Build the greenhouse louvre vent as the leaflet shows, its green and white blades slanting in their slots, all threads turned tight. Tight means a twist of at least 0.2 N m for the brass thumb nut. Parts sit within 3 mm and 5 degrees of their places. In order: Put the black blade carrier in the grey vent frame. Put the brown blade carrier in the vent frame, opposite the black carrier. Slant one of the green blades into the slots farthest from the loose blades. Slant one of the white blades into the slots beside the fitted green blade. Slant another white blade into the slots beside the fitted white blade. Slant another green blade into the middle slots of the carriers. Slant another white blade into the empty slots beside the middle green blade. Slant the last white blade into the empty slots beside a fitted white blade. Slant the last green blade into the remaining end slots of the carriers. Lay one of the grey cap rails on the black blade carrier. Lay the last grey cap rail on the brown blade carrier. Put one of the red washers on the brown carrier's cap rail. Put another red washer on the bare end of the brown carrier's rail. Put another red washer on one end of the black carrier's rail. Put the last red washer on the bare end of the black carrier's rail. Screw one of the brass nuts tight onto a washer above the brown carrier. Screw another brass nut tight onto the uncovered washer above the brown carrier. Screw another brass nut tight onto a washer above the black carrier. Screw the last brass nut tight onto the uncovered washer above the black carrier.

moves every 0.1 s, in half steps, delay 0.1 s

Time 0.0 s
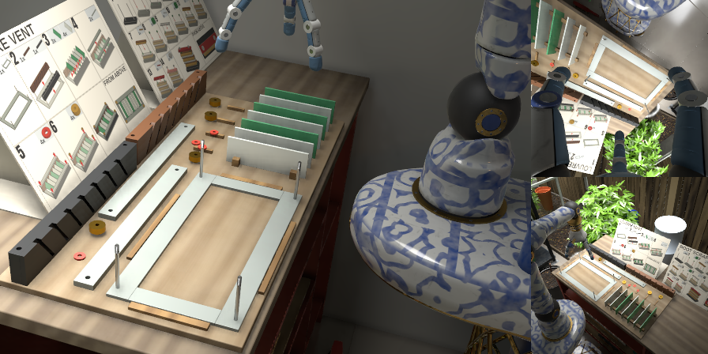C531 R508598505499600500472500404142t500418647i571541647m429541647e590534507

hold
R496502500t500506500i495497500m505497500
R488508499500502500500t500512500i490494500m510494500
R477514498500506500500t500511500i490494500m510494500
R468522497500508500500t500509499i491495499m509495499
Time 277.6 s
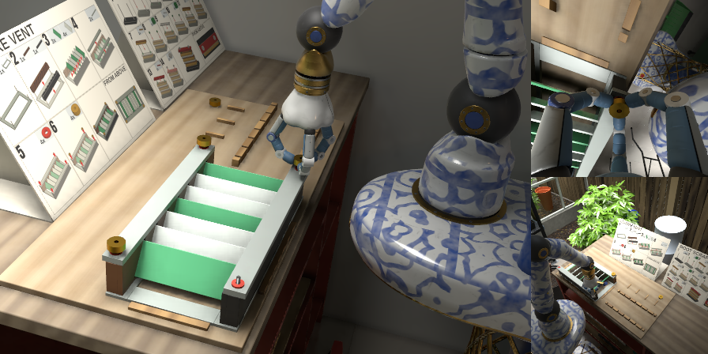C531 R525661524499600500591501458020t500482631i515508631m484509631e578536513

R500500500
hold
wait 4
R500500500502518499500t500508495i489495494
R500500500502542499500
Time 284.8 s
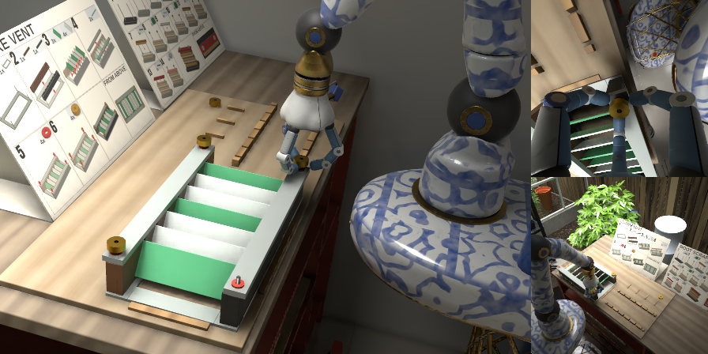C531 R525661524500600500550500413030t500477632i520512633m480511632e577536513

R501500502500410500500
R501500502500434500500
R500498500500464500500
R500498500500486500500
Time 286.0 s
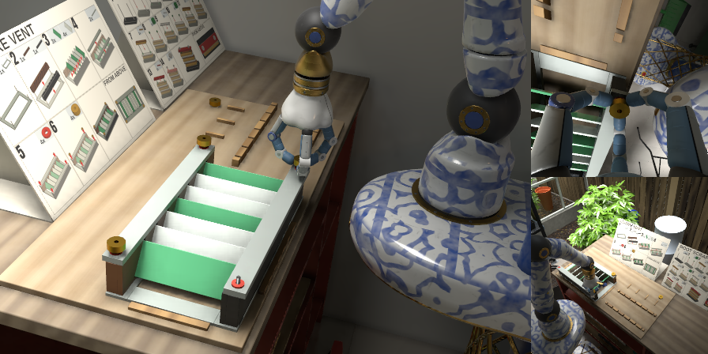C531 R525661524500600500585501448023t500481633i516509633m483510633e577536513

R502500499500568500500t500505496i493496495m507495495
R499500498500598500500t500508495i491496493m511494493
R499500498500612500500m510494494
R500498500500614500500t500507496i489496493m510493493
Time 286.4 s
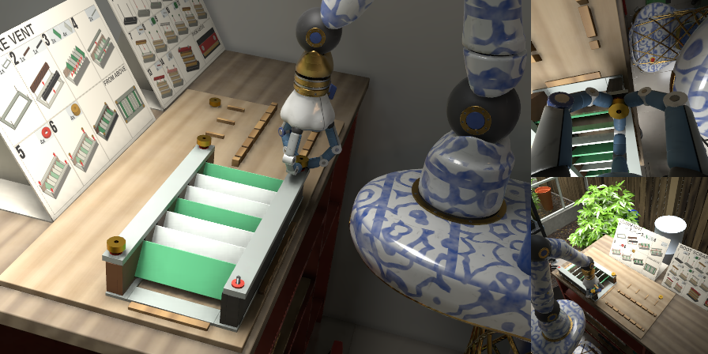C531 R525661524500600500545500411020t500481631i516507632m484510632e577536513

R499498498500616500500t500508496i488496492m511492492
R499498498502616499500i487496492m511491492
R499498498502616499500
R499498498500616500500
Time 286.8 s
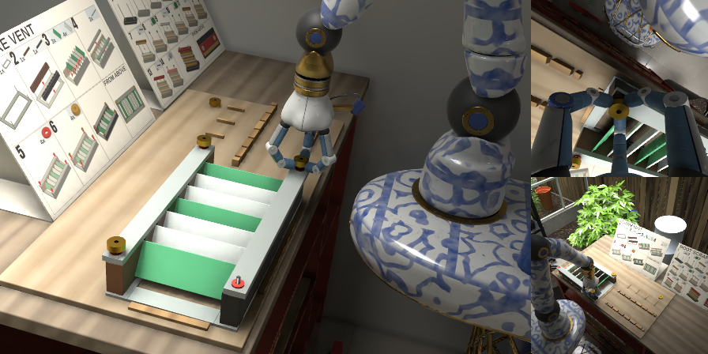C531 R525661524500600500464500407020t500482632i515507632m484510632e577536512

R498498501500616500500
R498498501500616500500
R498498501500614500500
R498498501500616500500
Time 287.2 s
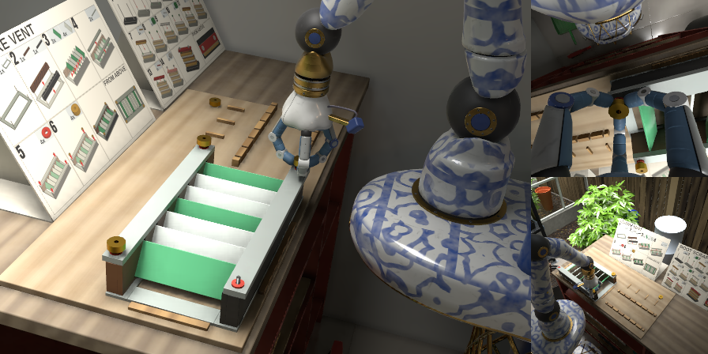C531 R525661523500600500407500464020t500482632i515507631m484510632e577536512

R498498501500616500500
R500498500500614500500
R500498500500616500500
R500498500500618500500
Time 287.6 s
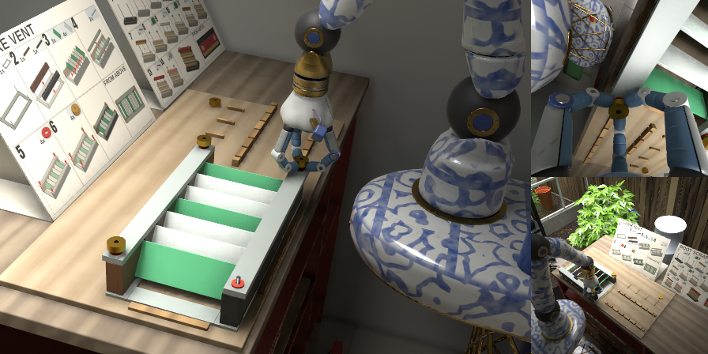C531 R525661523500600500411500545020t500482632i515507631m484510632e576536511

R501498502500616500500
R501498502500614500500
R501498502500616500500
R500498500500616500500
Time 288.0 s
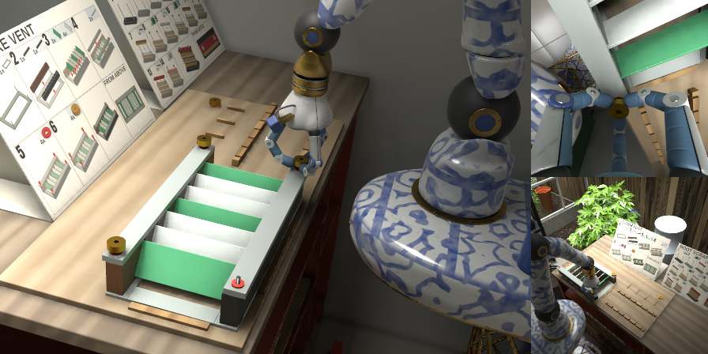C531 R525661524500600500475500597020t500482632i515507631m484510632e576536511

R500498500500616500500i488497492m511490491
R500498500500614500500
R502498499502614499500
R502498499502614499500
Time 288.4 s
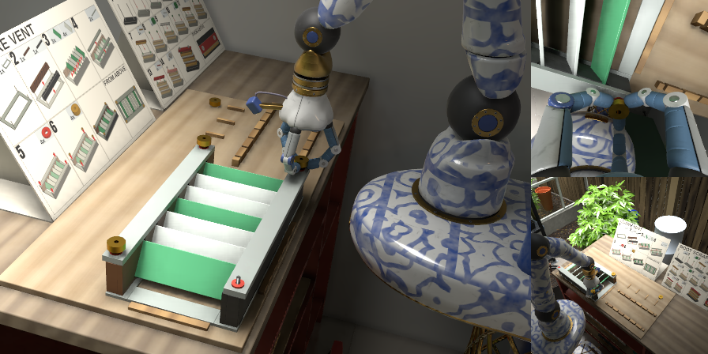C531 R525661524499600499555501583020t500482632i514508631m483509632e576536510

R502498499500614500500
R502498499500612500500
R502498499502592499500
R500498500502566499500
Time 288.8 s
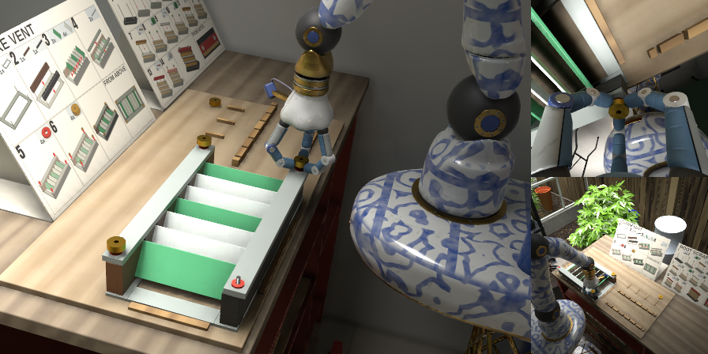C531 R525661524499600500599501517020t500482632i514507631m483509632e576536510

R499498498500536500500
hold
hold
R499498498502492499500t500506497i491497495m509493494
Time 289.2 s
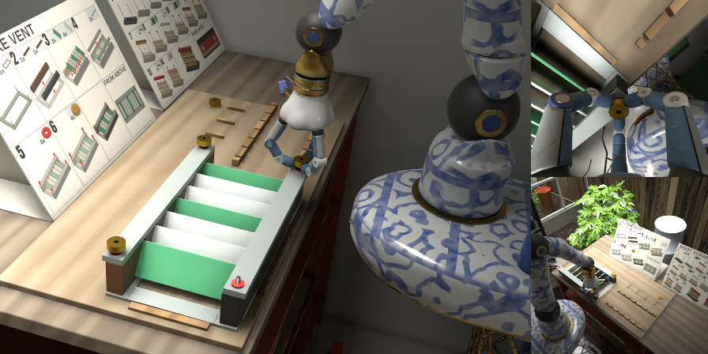C531 R525661524499600500600501494020t500482632i515508631m483509632e576536509

R499498498502486499500t500502499i497499498m503497498
R499498498500476500500t500499500i501500500m499500500
R499500498500468500500t500499500i501500500m499500500
R500500500500458500500t500498500i501501500m499501500
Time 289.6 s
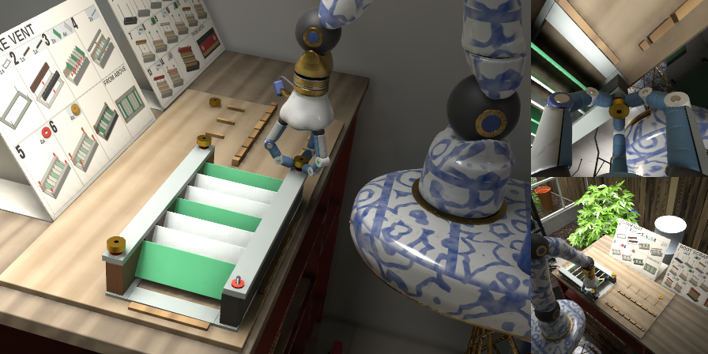C531 R525661524499600500600501506023t500481632i516508632m482510632e576536509

R500500500500446500500t500498499i501501499m498501499
R500500500500422500500t500497499i502501499
R500500500501400502500m498502499
R497498499498390501500t500499500m499501500
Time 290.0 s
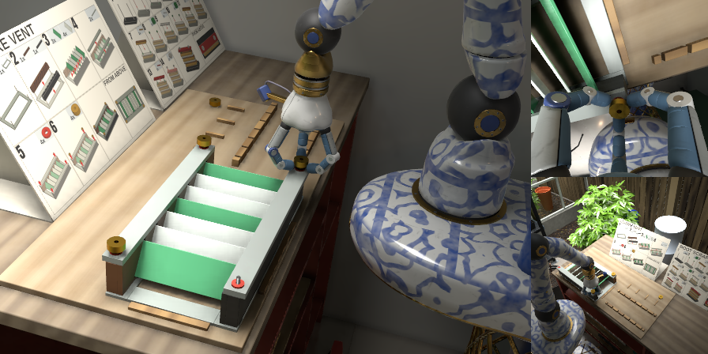C531 R525661524499600500586500550027t500478631i518510632m480511632e576536510

R499498498498386501500i502501500
R500500500500386500500t500500501i502501501m500500501
R500500500500388500500i502501501
R499500498500388500500i501501501
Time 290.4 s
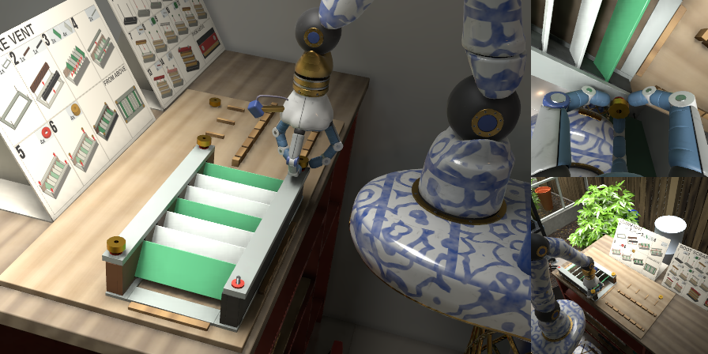C531 R525661524499600500522500598030t500477632i520511632m479511632e576536510

R500500500500388500500
R500500500500388500500
R500500500498386501500
R502500499498386501500
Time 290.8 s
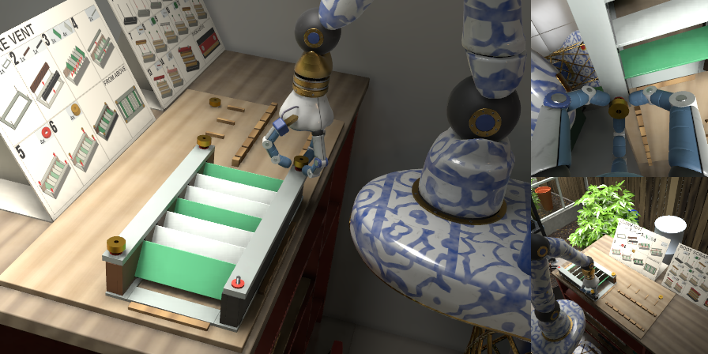C531 R525661524499600500444499583030t500477632i520511632m479511632e576536511

R502498499500386500500
R500498500500388500500
R500500500500388500500
R500500500500388500500
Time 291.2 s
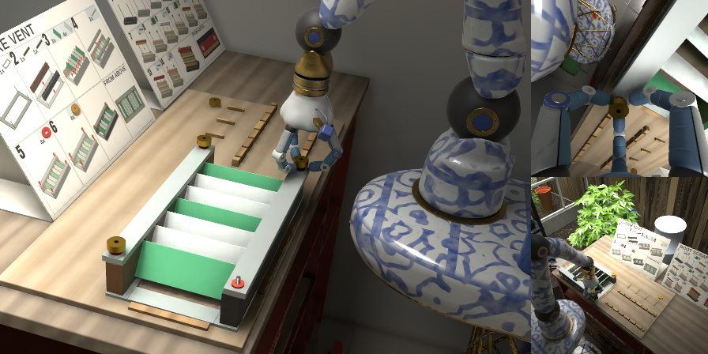C531 R525661523499600500401499515030t500477632i520511632m479511632e576536511

R502500499500388500500
R500500500500386500500
R501500502500388500500
R501500502500388500500
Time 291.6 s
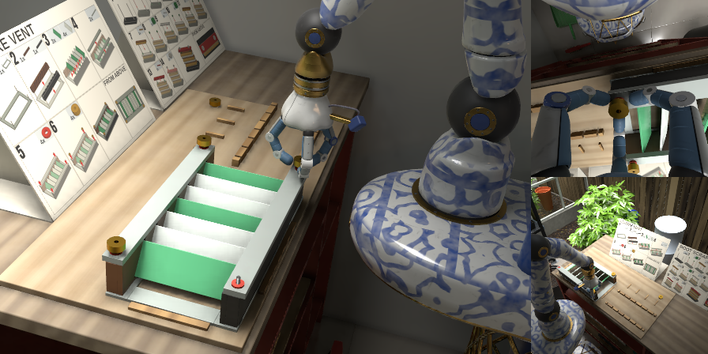C531 R525661523499600500421500438030t500477632i520511632m479511632e577536512

R503500501500386500500
R500498500500386500500
R500498500500386500500
R501500502500386500500
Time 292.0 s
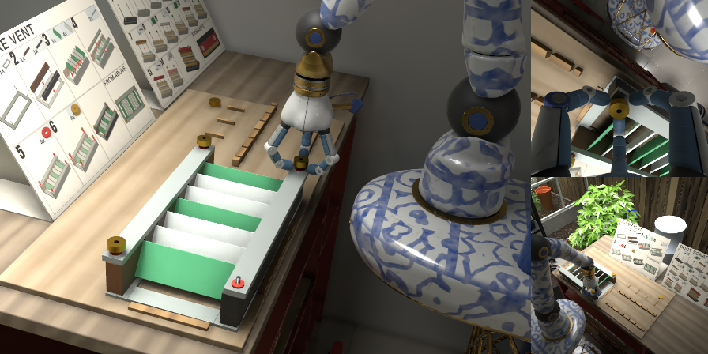C531 R525661524500600500492500400030t500477632i520511632m479511632e577536512

R501500502500388500500
R498500501500388500500
R498500501500390500500
R500500500500408500500
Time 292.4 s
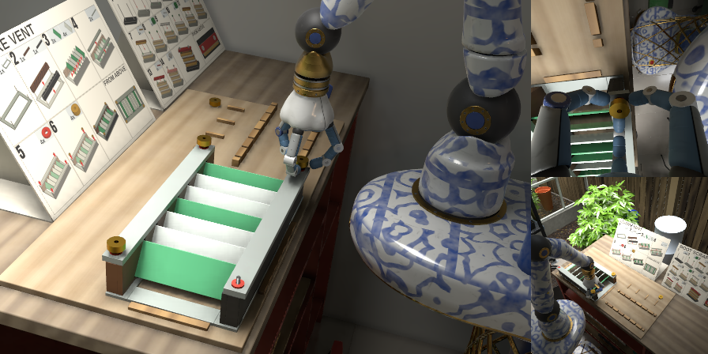C531 R525661524500600500568501426030t500477632i520511632m479511632e577536513

R501500502498434501500
R500498500498464501500
hold
R500500500
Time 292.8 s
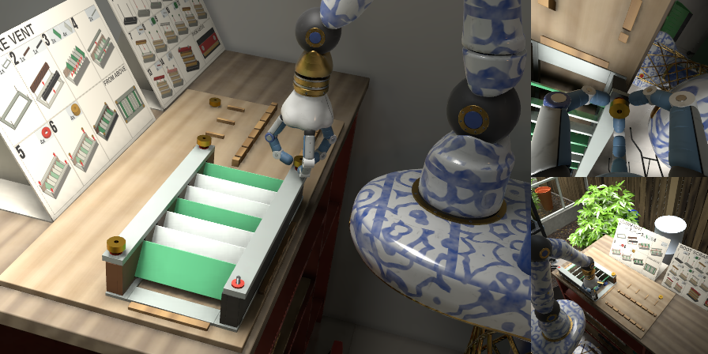C531 R525661524499600500591500459030t500477632i520511632m479511632e577536514

hold
Rt500503500i498499500m502499500
R500500500500504500500t500505500i496498500m504498500
R500500500500508500500i496498500m504498500
R500498500500514500500t500504500i496498500m504498500
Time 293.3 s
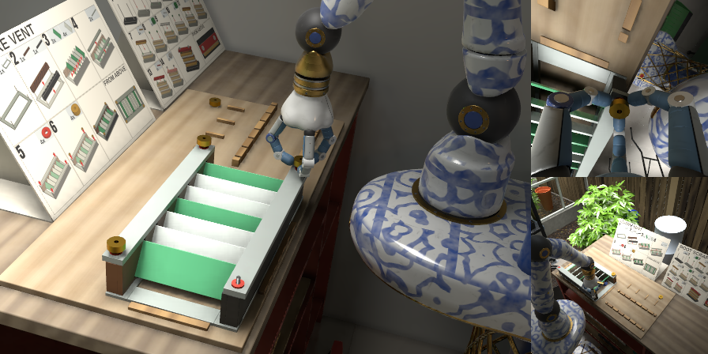C531 R525661524499600500591500458025t500480632i518510633m481510633e577536514

R500498500500518500500t500498500i496498500m500501500
R500500500500526500500t500502498i495498497m505497497
R502500499500540500500t500506495i491495493m509494493
R502500499502570499500t500507496m510493493
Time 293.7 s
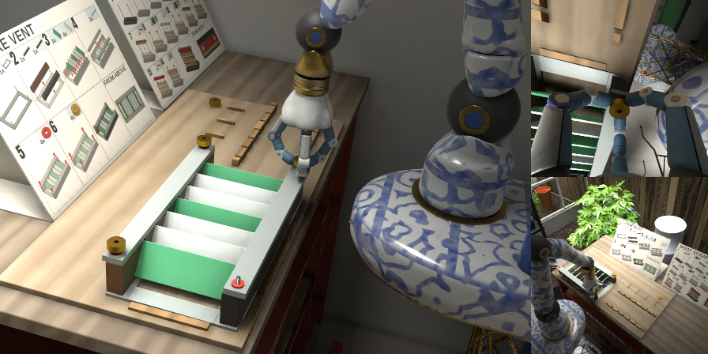C531 R525661524499600500583500444023t500481632i516509633m483511633e577536513

R500500500502598499500i491496494
R500498500500610500500t500508496i490496494m510493494
R502498499500616500500t500508496i488495493m511493493
R502498499500616500500t500509495i487494492m512492492
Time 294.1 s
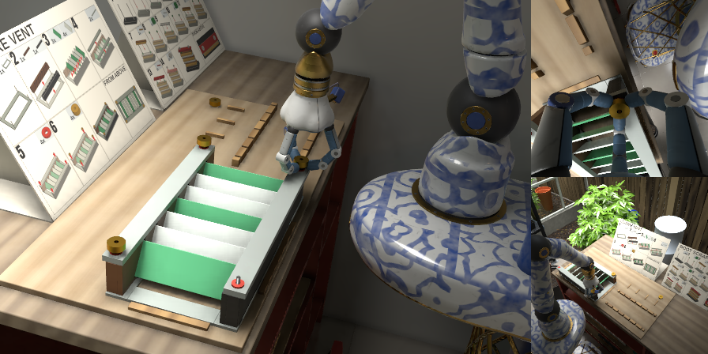C531 R525662524499600500527500404021t500482632i516508632m483509632e577536513

R500498500500616500500
R499498498500614500500
R499498498500614500500
R499498498500616500500
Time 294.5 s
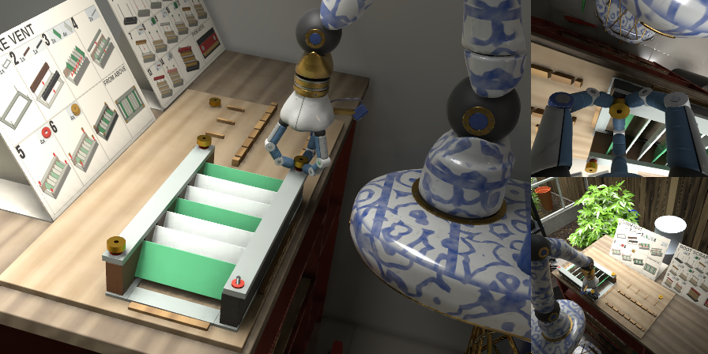C531 R525662524499600500446500416020t500482632i515508632m483509632e577536512

R499498498500616500500
R499498498500616500500
R499498498500616500500
R497498499500616500500
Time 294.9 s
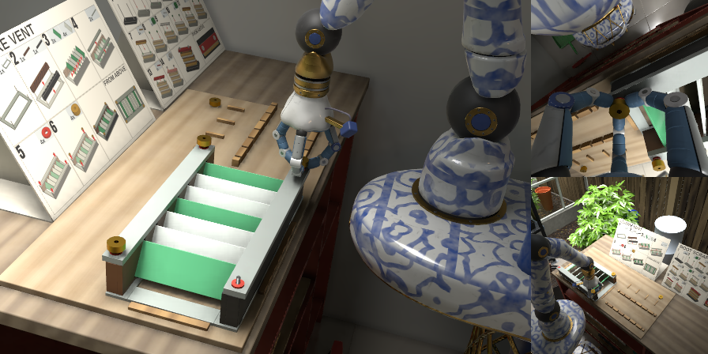C531 R525662524499600500401499484020t500482632i515508632m483509632e576536512

R498498501500616500500
R498498501500616500500
R498498501500616500500
R498498501500616500500
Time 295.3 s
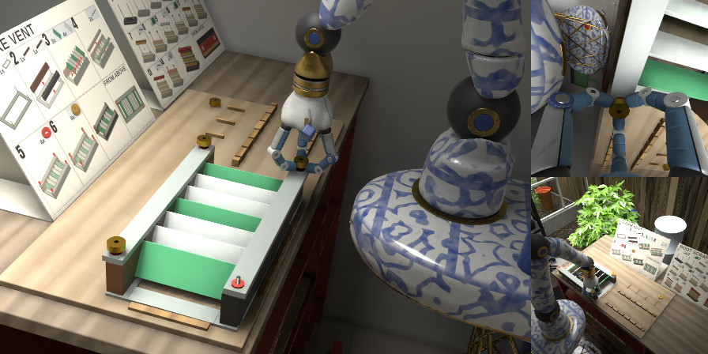C531 R525662524499600500422500563020t500482632i515508632m483509632e576536511

R498498501500616500500
R498498501500616500500
R498498501500616500500
R498498501500616500500
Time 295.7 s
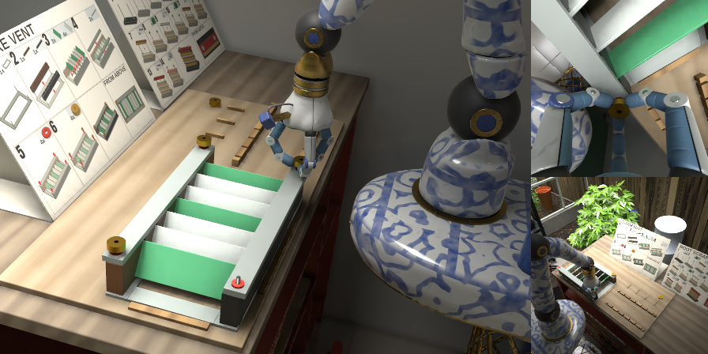C531 R525662524499600500495500600020t500482632i515508632m483508632e576536511

R500498500500616500500
R501498502500618500500
R501498502500616500500
R500498500502616499500
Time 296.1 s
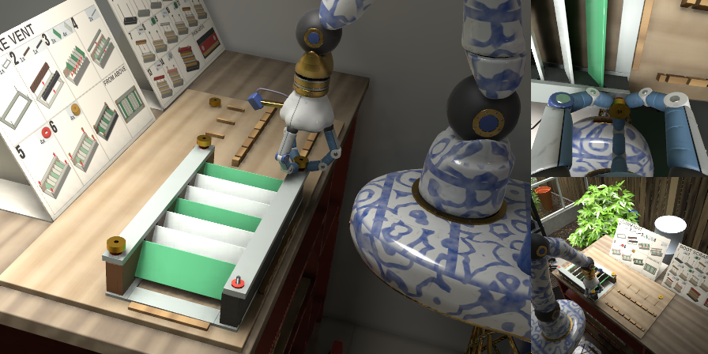C531 R525662524499600500571501570020t500482632i515508632m483509632e576536510

R501498502499612498500
R501498502500592500500
R500498500500566500500
R500498500500536500500i488492491m513493492
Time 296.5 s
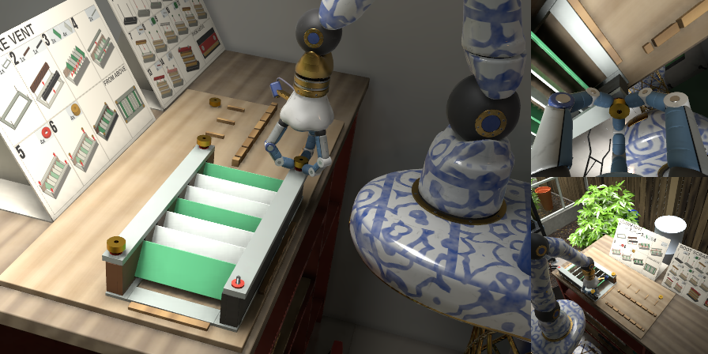C531 R525662524499600500600501505020t500482632i515508632m483509632e576536510

R500498500500514500500
Rt500506497i492495495m509495495
hold
hold
Ri491495494
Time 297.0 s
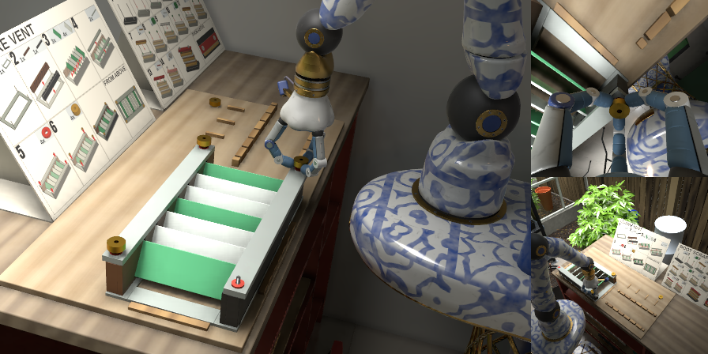C531 R525662524499600500600501494021t500482632i516508632m483509632e576536509

R500500500500496500500t500503498i495497497m505497497
R500500500500492500500t500500499i499500500m501500500
R500500500500484500500t500499500i501500500m499500500
R500500500500474500500t500498500i501501500m499501500
R500500500500464500500t500498500i502501500m498501500
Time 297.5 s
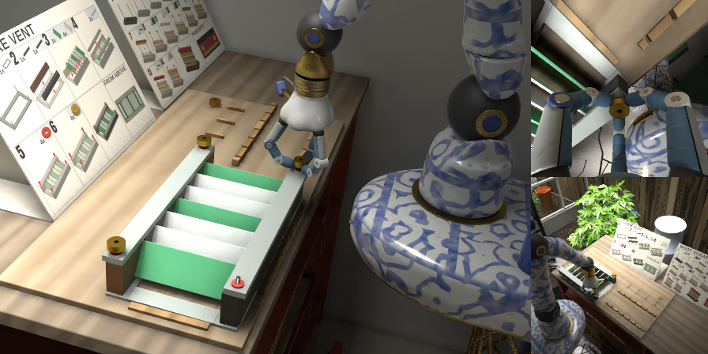C531 R525662524499600500600501501023t500481632i516509633m482509633e576536509

R499500503500454500500t500497500i502501500m498502500
R498500501500436500500i503501500
R500500500500412500500
R500500500500396500500t500499500
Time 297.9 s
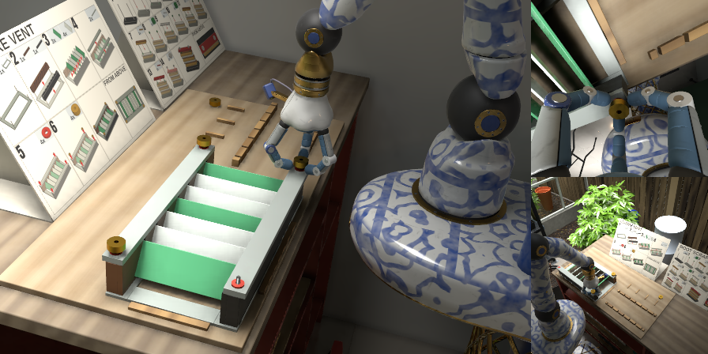C531 R525662524499600500594501535028t500478632i519510633m480511633e576536510

R500498500500386500500
R499498498500388500500i500501500
R499500498500386500500
R500500500500388500500
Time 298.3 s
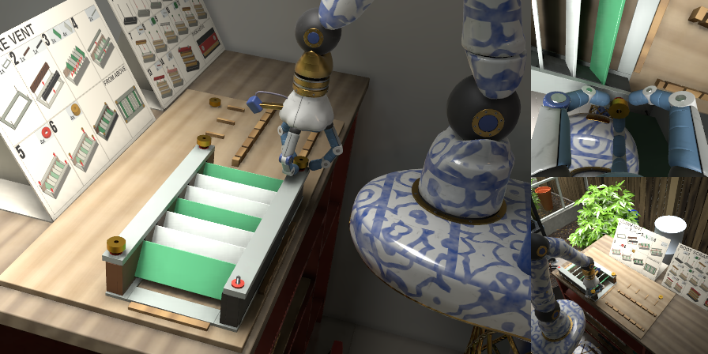C531 R525661524499600500541500591030t500477632i520511633m480511633e576536510

R500500500500388500500
R502500499500386500500
R502500499500388500500
R500500500500388500500
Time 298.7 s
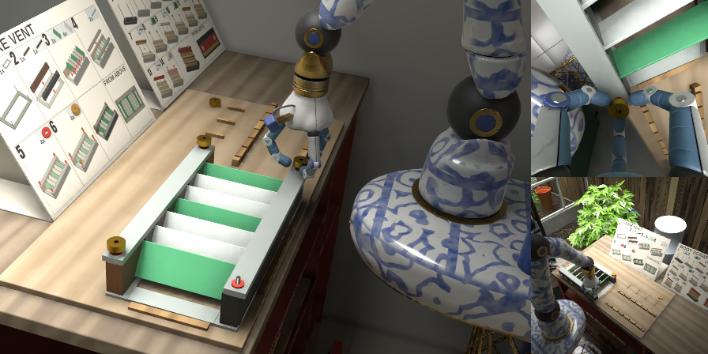C531 R525662524499600500462499592030t500477632i520512633m480511633e576536511

R500500500500386500500
R499500498499386498500
R500498500499388498500
R500498500500388500500
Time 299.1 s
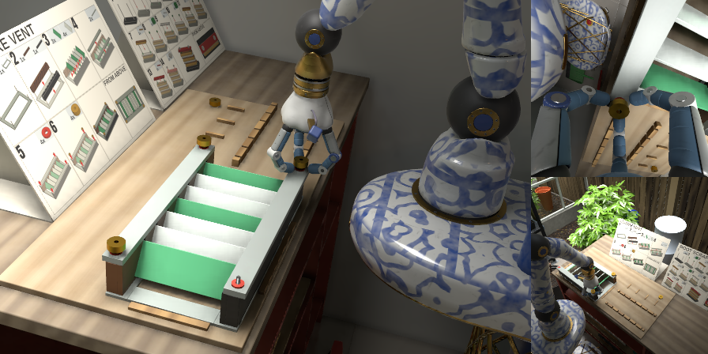C531 R525662523499600500406499535030t500477632i520512633m480511633e576536511

R503500501500388500500
R503500501500388500500
R500500500500388500500
R500500500500388500500
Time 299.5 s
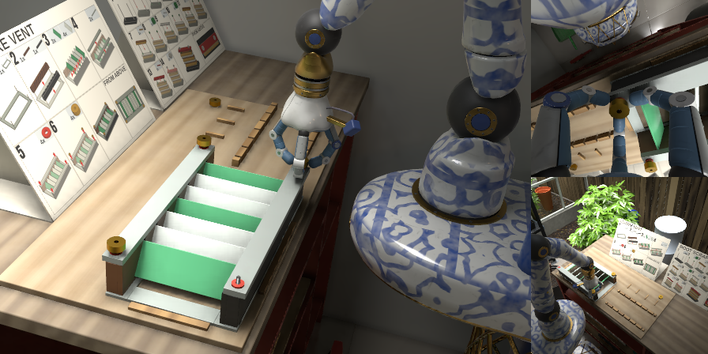C531 R525662524500600500411500455030t500477632i520512633m480511633e576536512

R500500500500386500500
R501500502500386500500
R501500502500386500500
R501498502500388500500
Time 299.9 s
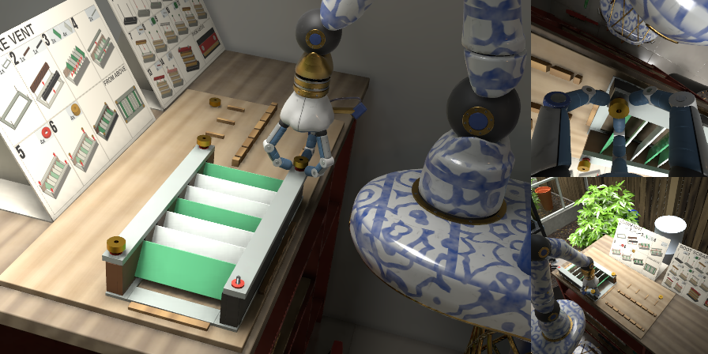C531 R525662524499600500473500404030t500477632i520512633m480511633e577536512

R500498500500388500500
R500500500500386500500
R500500500500388500500
R499500503500400500500
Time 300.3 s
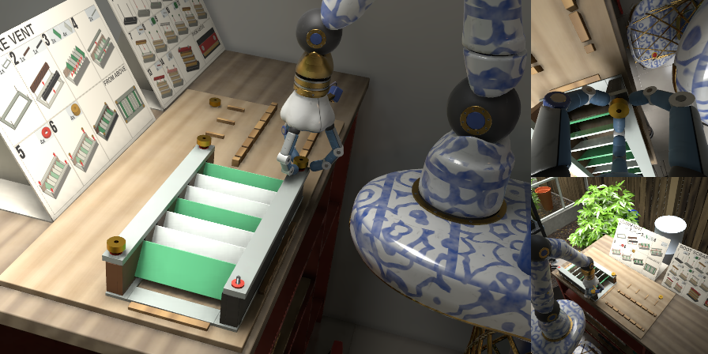C531 R525662524499600500551501414030t500477632i520512633m480511633e577536513

R499500503500420500500
R500500500500448500500
R500500500500476500500
hold
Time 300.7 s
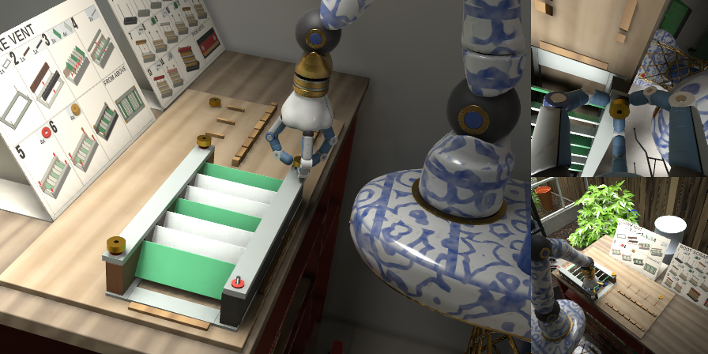C531 R525662524499600500590501457030t500477632i520512633m480511633e577536514

hold
R500498500500504500500t500503501i497498500m503499500
R502498499500510500500t500505501i495497500m505498500
R500500500500514500500t500505500
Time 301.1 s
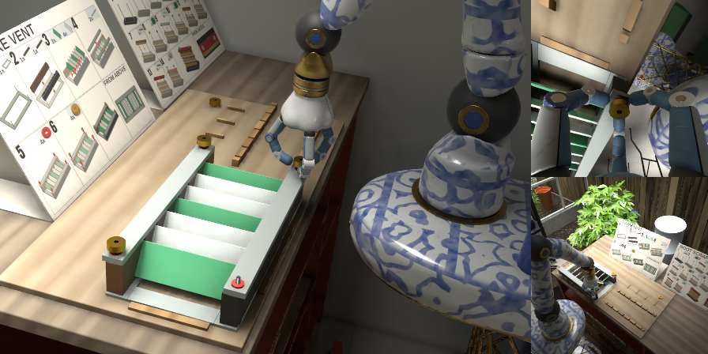C531 R525662524499600500591501459030t500477632i520512633m480511633e577536514

R500500500500518500500t500504500i495497500m505497500
R500500500500526500500t500501499i497498498m503498498
R500500500500540500500t500504496i492495494m508495494
R500500500500570500500t500508494i487493490m512492490
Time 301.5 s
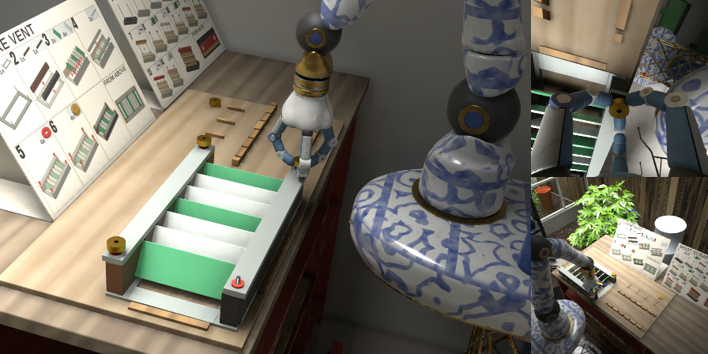C531 R525661524499600500585501447022t500481633i516509634m483510634e577536513

R500500500500598500500t500509494i486493490m513491490
R500498500500610500500
R500498500500614500500m512492492
R500498500500616500500
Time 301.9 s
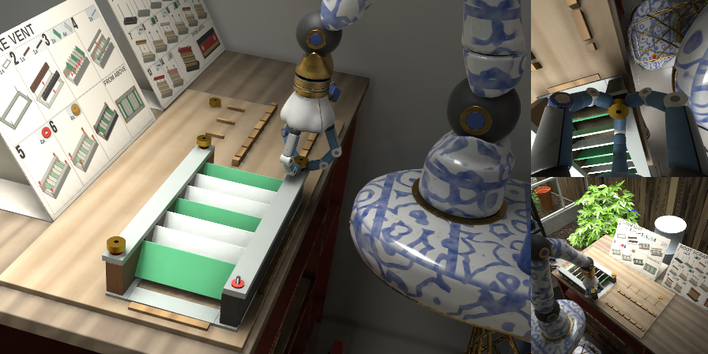C531 R525662524499600500537500407020t500482632i515508632m484510632e577536513

R500498500500618500500
R500498500500616500500
R500498500500616500500
R500498500500616500500
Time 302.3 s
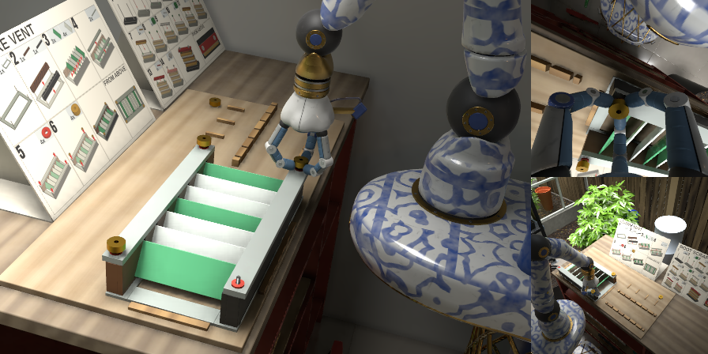C531 R525662524499600500455500411020t500482632i515508632m484510632e577536512

R500498500500616500500
R500498500500614500500i487494491m511491491
R500498500500616500500
R500498500500614500500
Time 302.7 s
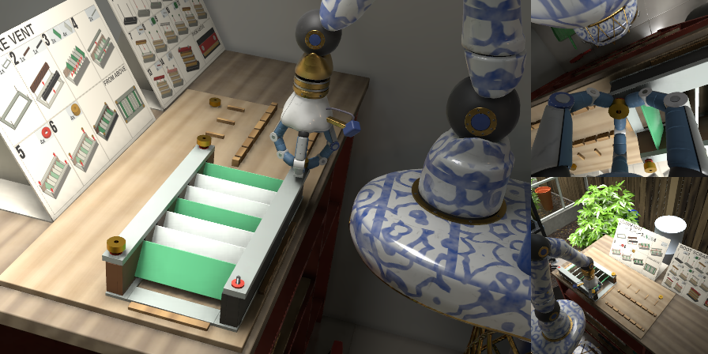C531 R525662523499600500403499474020t500482632i515509632m484510632e576536512

R500498500500614500500
R500498500498616501500
R500498500498616501500
R500498500500616500500
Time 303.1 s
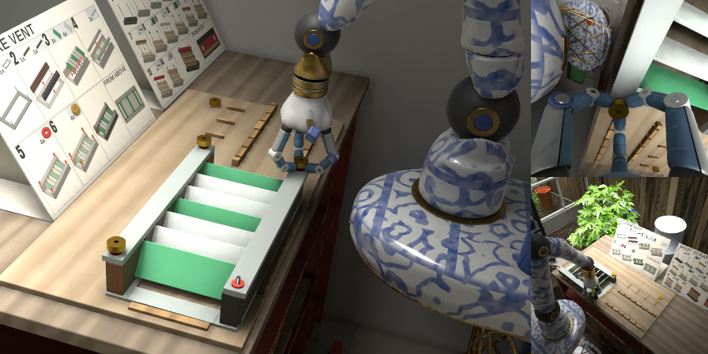C531 R525662524499600500416500554020t500482632i515509632m484509632e576536511

R500498500500616500500
R500498500500616500500
R500498500500616500500
R500498500500616500500
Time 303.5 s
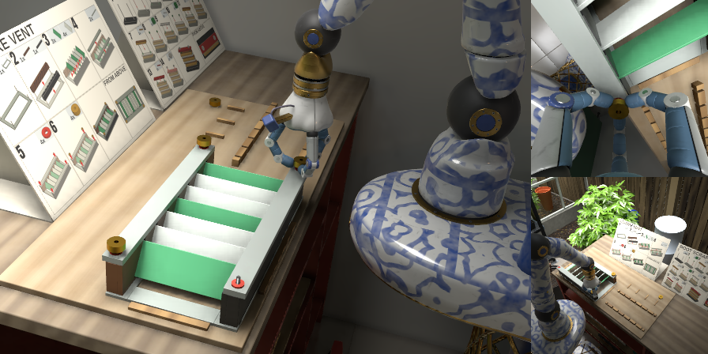C531 R525662524499600500485500599020t500482632i515509632m484509632e576536511

R500498500500616500500
R500498500502616499500
R500498500502616499500
R500498500500616500500
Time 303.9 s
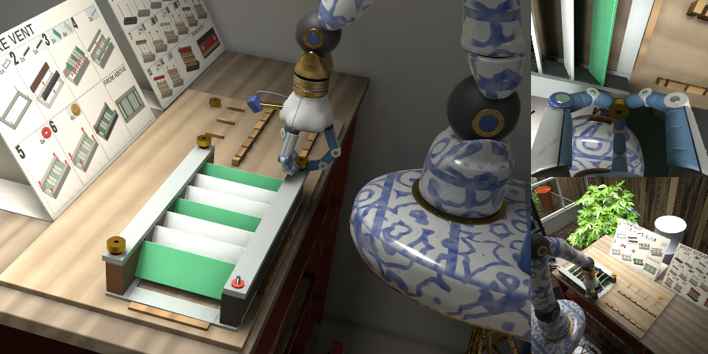C531 R525662524499600500564501577020t500482632i515509632m484509632e575536510

R500498500500612500500
R500498500500594500500
R499498498500566500500
R499498498500536500500
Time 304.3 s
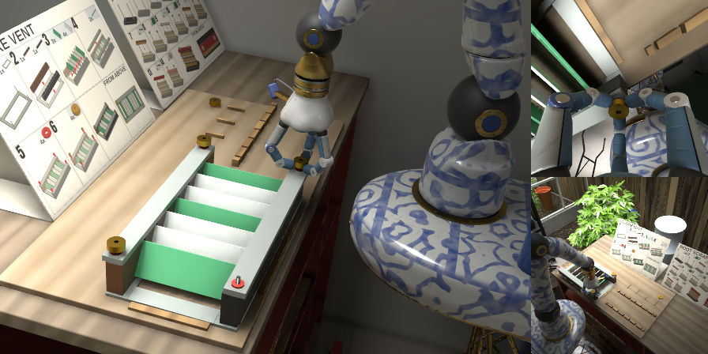C531 R525662524499600500599501511020t500482632i515509632m484509632e575536509

hold
hold
hold
R498498501500494500500t500504498i493496496m506495496
